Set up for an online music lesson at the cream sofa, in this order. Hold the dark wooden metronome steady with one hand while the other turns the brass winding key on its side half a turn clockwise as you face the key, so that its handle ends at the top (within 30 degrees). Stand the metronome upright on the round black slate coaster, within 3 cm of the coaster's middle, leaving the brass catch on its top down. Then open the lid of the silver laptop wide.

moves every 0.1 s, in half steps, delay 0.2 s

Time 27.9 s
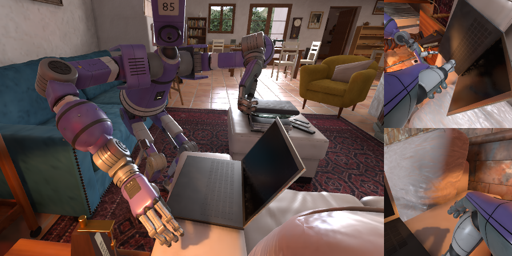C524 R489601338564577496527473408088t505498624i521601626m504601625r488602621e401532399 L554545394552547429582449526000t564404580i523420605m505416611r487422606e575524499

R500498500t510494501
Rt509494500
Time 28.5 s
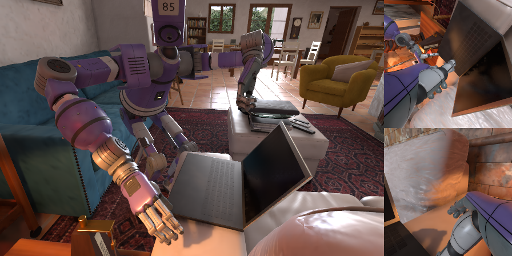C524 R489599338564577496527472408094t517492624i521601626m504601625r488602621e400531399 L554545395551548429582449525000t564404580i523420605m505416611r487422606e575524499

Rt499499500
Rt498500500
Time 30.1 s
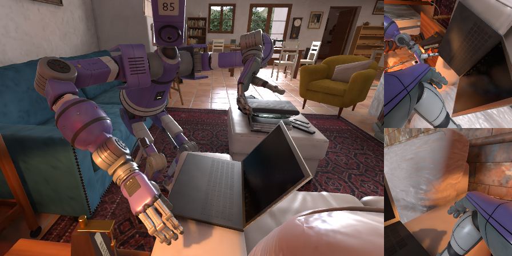C524 R489599338564577496527472408094t515492624i521601626m504601625r488602621e400531399 L554545395551548429582449525096t516511623i521395624m504394625r488394621e575524500

R500504500 L505518533500508514500t500501500
R500508500 L511530553499514524500
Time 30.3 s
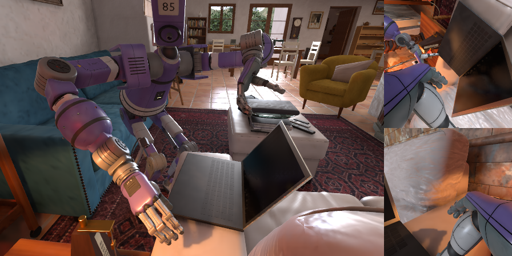C524 R489599338564577496527472408094t515492624i521601626m504601625r488602621e400531399 L554545396551548429583449525096t515511623i521394624m504394625r488394621e575524500

R500508500 L512538564498518530500
R500510500 L513540570499520532500
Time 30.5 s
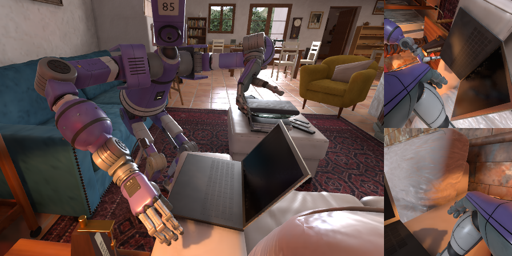C524 R489600338564577496527472408094t515492624i521601626m504601625r488602621e400531399 L554548401543552426588457521096t515513623i521394624m504394625r488394621e578528507

R500510500 L515542572499520532500
R500510500t501500500 L512544569499520534500
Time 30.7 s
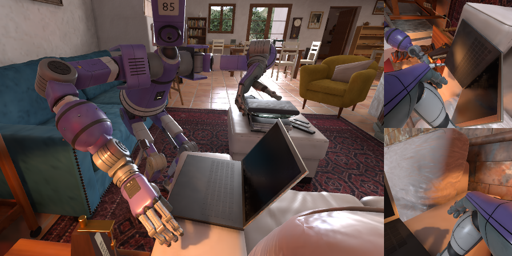C524 R489601338564577496527472408094t514492624i521601626m504601625r488602621e401532399 L555552409531556423593468514096t515512623i521394624m504394625r488394621e581534515

R500510500 L510546561499520534500e505544564
R501512502 L506550549501520533500
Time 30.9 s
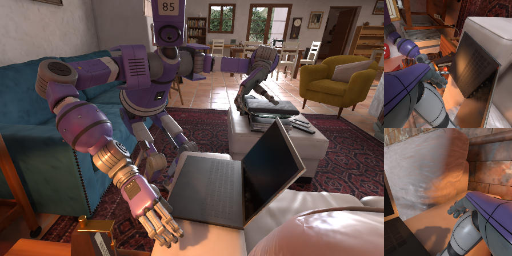C524 R489602338564577496527472408094t515492624i521601626m504601625r488602621e401533399 L556556414522558421597476509096t515512623i521394624m504394625r488394621e582537520

R501514502t498501500 L501552531499520532500
L496558515498520533500
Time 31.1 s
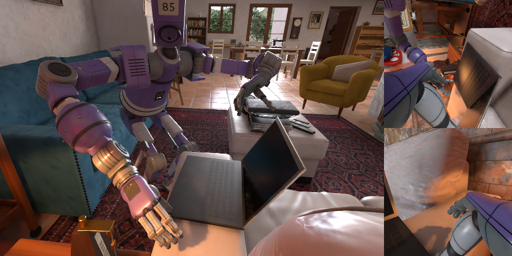C524 R488602338564577496527472408094t517492624i521601626m504601625r488602621e401533399 L556561421509559420599489502096t515512623i521394624m504394625r488394621e582541527

R502514503t495501500 L494562506498520533500
L491562501499520532500
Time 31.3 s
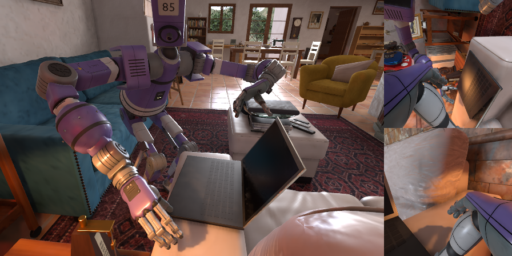C524 R488602338564577496527473408094t519492624i521601626m504601625r488602621e401533399 L555568424493559420600503493096t515512623i521394624m504394625r488394621e581549530

Rt494501500 L492562498499518532500
Rt493501500 L490566499501520533500e480548470
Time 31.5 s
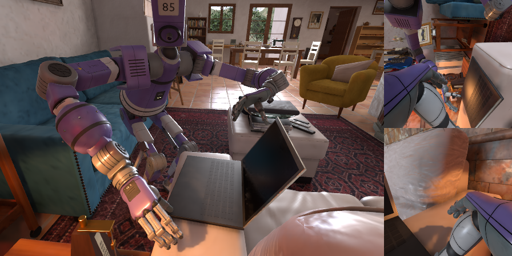C524 R488602338564577497527473408093t519493624i521601626m504601625r488602621e401533399 L554574424480557420598515486096t515512623i521394624m504394625r488394621e580555528

Rt492501500 L490564499499520532500e473552463
L492556498500518529500e468558459
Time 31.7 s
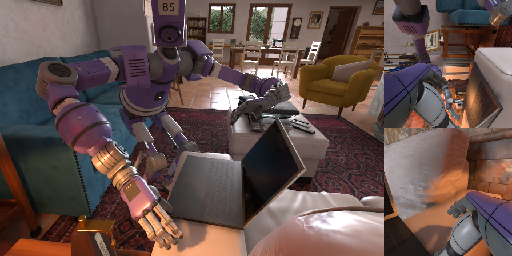C524 R488602338564577497527473408094t519492624i521601626m504601625r488602621e401533399 L553579424471554421595524481096t515512623i521394624m504394625r488394621e579558527

Rt491500499 L492550498499514524500e467556462
L494534499499508517500e475536473
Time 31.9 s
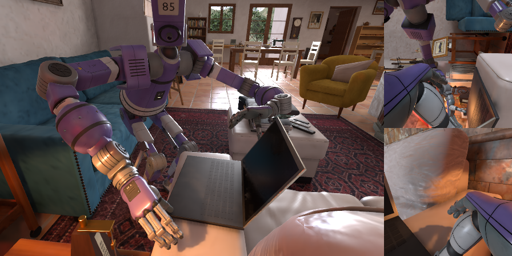C524 R489602338564577497527473408093t518493625i521601626m504601625r488602621e401533399 L551585425459550424590534474096t515512623i521394624m504394625r488394621e576564523

Rt490501499 L497516499e488516489
hold
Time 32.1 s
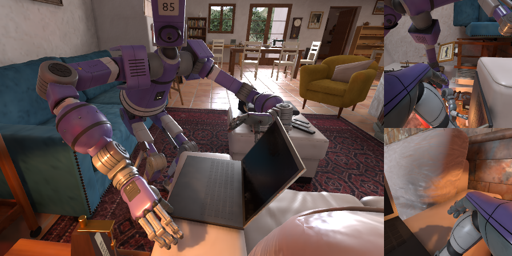C524 R489602338564577497527473408094t518492624i521601626m504601625r488602621e401533399 L550590425450545426585543469096t515512623i521394624m504394625r488394621e571572518

Rt490501500
Rt489501499
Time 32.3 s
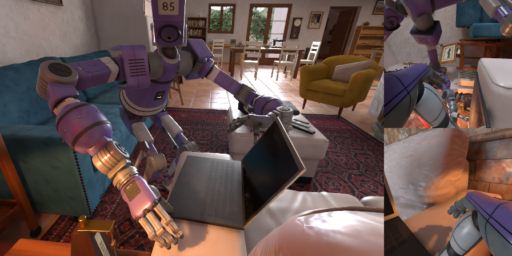C524 R489602338564577497527473408094t517492624i521601626m504601625r488602621e401533399 L550591425450545426584543469096t515512623i521394624m504394625r488394621e571572517

Rt489501499
Rt488501499 L499502496
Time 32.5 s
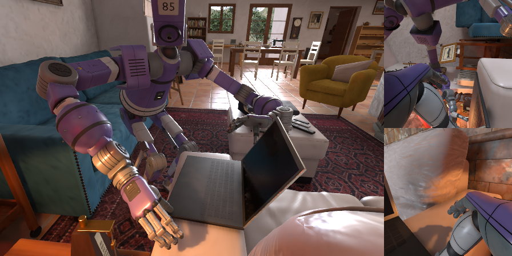C524 R489602338564577497527473408093t517493625i521601626m504601625r488602621e401533398 L550591425450545426585543469096t515512623i521394624m504394625r488394621e571572517

L494504484501502502500
Rt488501499 L490508471
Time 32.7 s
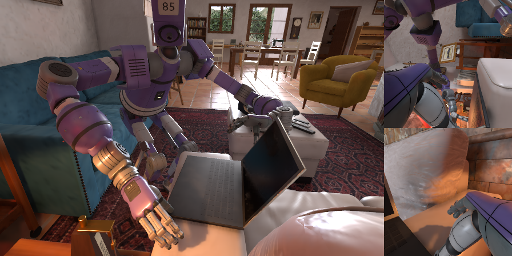C524 R489602338564577497527473407094t517493625i521601626m504601625r488602621e401533398 L550591425450545426585543469096t515512623i521394624m504394625r488394621e571572517

L483510456501500502500e477516455
Rt488501499 L478508450e475514452
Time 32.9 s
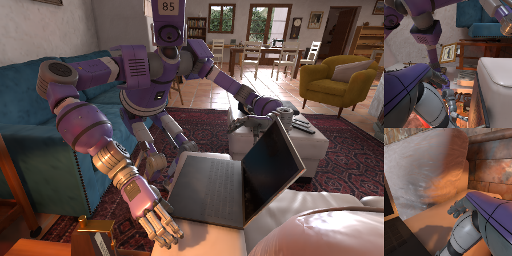C524 R489602338564577497527473407093t517493625i521601626m504601625r488602621e401533398 L549592422449545427584544468096t515512623i521394624m504394625r488394621e570572514

Rt487501499 L476506453e482506459
L481500465
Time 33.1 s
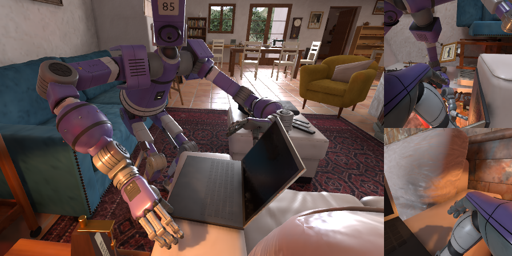C524 R489602338564577497527473407093t516493625i521601626m504601625r488602621e401533398 L547592418449545427584545468096t515512623i521394624m504394625r488394621e568573511

L483500482500498500500
L486500497500496500500
